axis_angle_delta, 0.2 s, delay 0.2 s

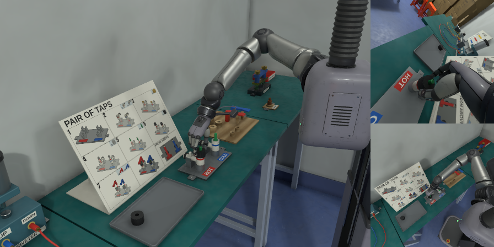R 426 -62 82, 1 -2 -100, 40 91 -2, 25, tips 15 13 105, 12 64 106, 6 38 59, -9 35 53. Base. Camera 228 861 639, 23 -87 -43, -97 -25 -3

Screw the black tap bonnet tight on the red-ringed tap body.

position: -0.1 0.0 -0.1; gripper: 1.5; thumb: -2.0 0.8 -0.1; index: 1.9 -0.7 -0.1; middle: 0.0 0.0 0.0; ring: 0.0 0.0 0.0
base: 0.0 0.0 0.0
